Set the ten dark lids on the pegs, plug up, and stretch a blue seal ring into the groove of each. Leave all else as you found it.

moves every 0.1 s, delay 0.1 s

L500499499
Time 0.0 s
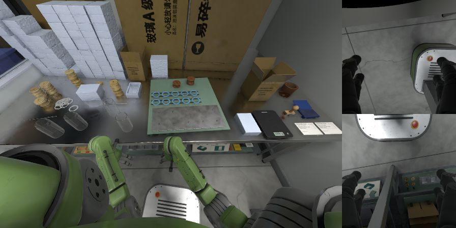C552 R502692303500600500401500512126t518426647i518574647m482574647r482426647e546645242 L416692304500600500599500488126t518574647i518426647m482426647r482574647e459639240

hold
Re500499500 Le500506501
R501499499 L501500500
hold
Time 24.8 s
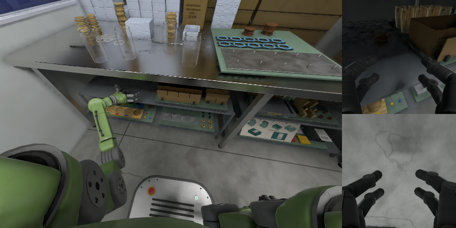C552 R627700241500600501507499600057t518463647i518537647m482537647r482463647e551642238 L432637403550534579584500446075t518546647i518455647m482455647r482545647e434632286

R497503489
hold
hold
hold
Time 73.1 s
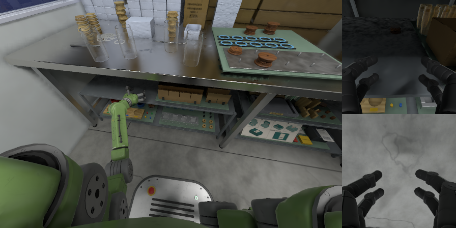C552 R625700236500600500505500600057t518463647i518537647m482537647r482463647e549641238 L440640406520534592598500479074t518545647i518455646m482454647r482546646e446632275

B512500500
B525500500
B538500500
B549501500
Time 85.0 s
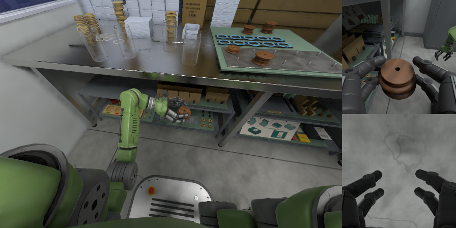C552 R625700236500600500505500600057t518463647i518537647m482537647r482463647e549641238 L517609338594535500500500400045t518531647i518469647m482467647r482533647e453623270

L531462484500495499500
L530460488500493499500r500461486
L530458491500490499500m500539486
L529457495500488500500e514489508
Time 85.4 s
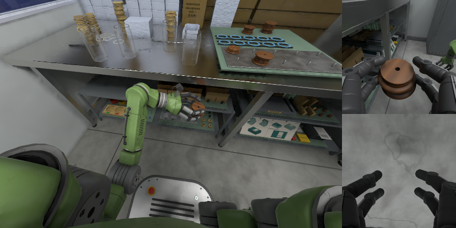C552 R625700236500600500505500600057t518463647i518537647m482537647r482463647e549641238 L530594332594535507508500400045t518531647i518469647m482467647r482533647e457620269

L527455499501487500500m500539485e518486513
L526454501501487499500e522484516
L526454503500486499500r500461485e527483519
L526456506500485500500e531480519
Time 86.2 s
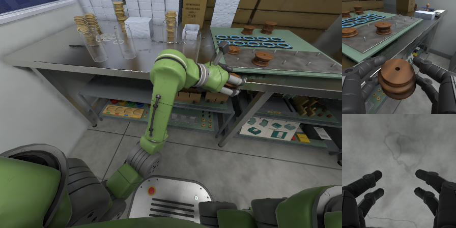C552 R625701236500600500505500600057t518463647i518537647m482537647r482463647e548641238 L553558336584534542544500410045t518531647i518469647m482467647r482533647e478605282

L528477535500487499500
L525484540501488499500
L523491544501490500500
L522496546501491500500
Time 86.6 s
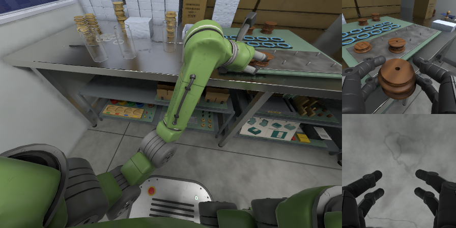C552 R625701236500600500505500600057t518463647i518537647m482537647r482463647e548641238 L565548350575534556560499420045t518531647i518469647m482467647r482533647e490593287

L521500548501492500500
L520501548501492500500
L519501548501492500500
L519501548501492500500
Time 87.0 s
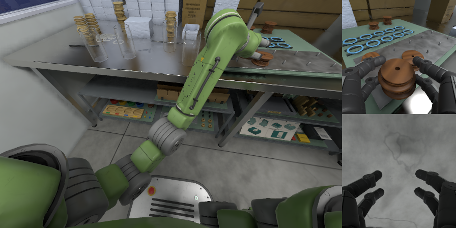C552 R625701236500600500505500600057t518463647i518537647m482537647r482463647e548641238 L574547369568535564569500427045t518531647i518469647m482467647r482533647e497585294

L516501541501494500500
L508501524
hold
L498500501500499500500
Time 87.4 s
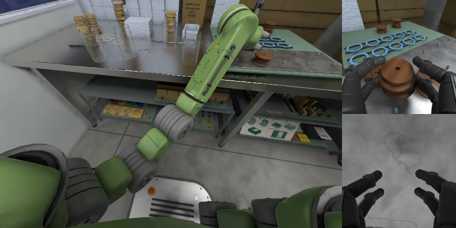C552 R625701236500600500505500600057t518463647i518537647m482537647r482463647e548641237 L581548384563534570574500433045t518531647i518469647m482467647r482533647e501578300

L498500500
hold
L498501499
L492501493501500499500
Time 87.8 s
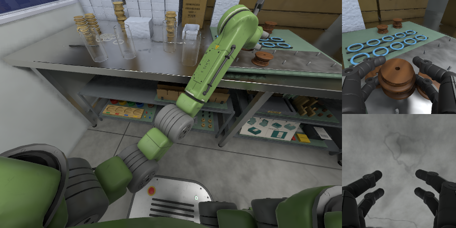C552 R625701236500600500505500600057t518463647i518537647m482537647r482463647e548641238 L580548385562535570575500434045t518531647i518469647m482467647r482533647e501578300

L486502487
L483503483502500498500
L484505484
L490512490501500499500
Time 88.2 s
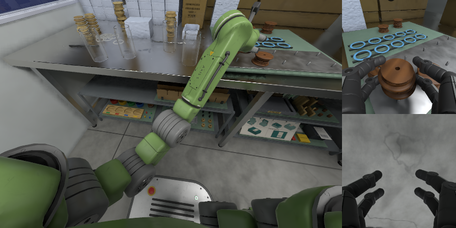C552 R625701236500600500505500600057t518463647i518537647m482537647r482463647e548641238 L576549381563532571575500434045t518531647i518469647m482467647r482533647e498583298

L496515495e497517496
L498513497e499513498
L497505497e499506498
Re500499500 L497503498e499505499
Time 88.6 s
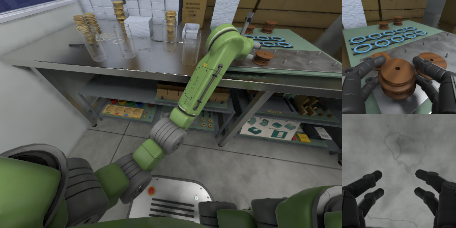C552 R625700236500600500505500600057t518463647i518537647m482537647r482463647e548641237 L574554378563531571575500434045t518531647i518469647m482467647r482533647e496589295

L498507499
hold
hold
L499499499
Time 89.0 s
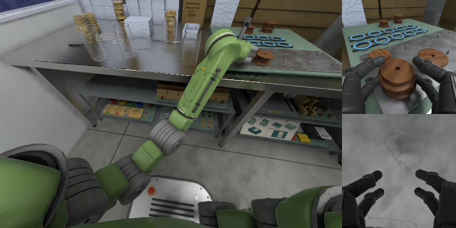C552 R625700236500600500505500600057t518463647i518537647m482537647r482463647e548641238 L573556377563531571575500434045t518531647i518469647m482467647r482533647e496592295

hold
L499500499
L499504500
L499508500t500503500i500497500m500536487r500464487
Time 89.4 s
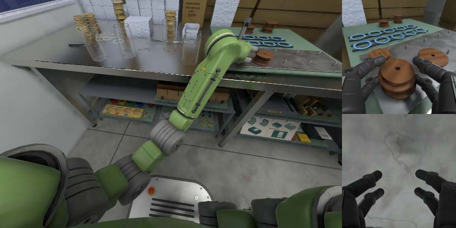C552 R625700236500600500505500600057t518463647i518537647m482537647r482463647e548641238 L573556377563531571575500434045t518531647i518469647m482467647r482533647e496592295

L499507499t500509500i500491500m500531489r500469489
Lt500514500i500486500m500524492r500475492
Lt500517500i500483500m500517495r500483495
Lt500516500i500483500m500510498r500490498
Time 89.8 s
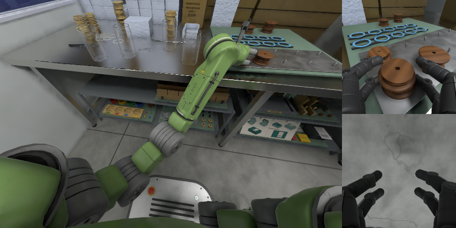C552 R625700236500600500505500600057t518463647i518537647m482537647r482463647e548641238 L573558377563531571575500434061t518539647i518462647m482467646r482533646e495594294

Li500489500m500506499r500493499
Lm500503500r500497500
Lm500499501r500501501
Lm500495501r500505501
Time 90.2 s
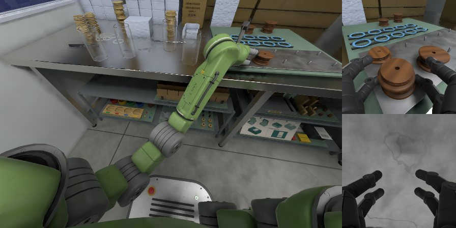C552 R625700236500600500505500600057t518463647i518537647m482537647r482463647e548641238 L573558377563531571575500434091t518554647i518446647m482465646r482534646e495594294

Lm500492501r500508501
Lm500489500r500511500
Lm500489500r500511500
Lm500489499r500511499
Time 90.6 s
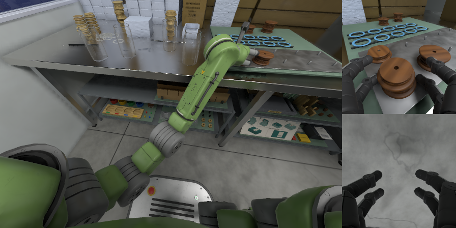C552 R625700236500600500505500600057t518463647i518537647m482537647r482463647e548641238 L573559377563531571575500434092t518555647i518446647m482458647r482542648e495594294

Lm500491499r500509499
hold
hold
hold
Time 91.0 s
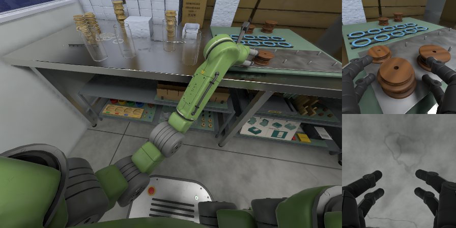C552 R625700236500600500505500600057t518463647i518537647m482537647r482463647e548641238 L573559377563531571575500434092t518555647i518446647m482447647r482553647e495594294

hold
L499499500
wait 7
L499499499
R500496500e500496500 L499496499e500497500
R500492500e500492500 L499492499e500493500
R500488500e500488500 L499488499e500489500
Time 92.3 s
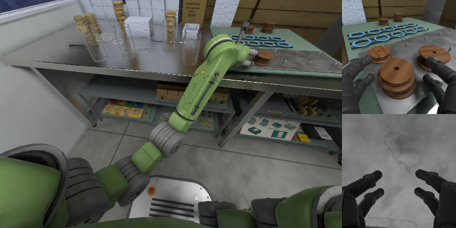C552 R625700236500600500505500600057t518463647i518537647m482537647r482463647e548641238 L573559377563531571575500434092t518555647i518446647m482446646r482554647e495594294

R499486500e500486500 L499486499e500487500
R499483500e500483500 L499482499e500483500
R500479499e500481500 L499479499e500480500
R500475499e501480500 L499476499e501477501
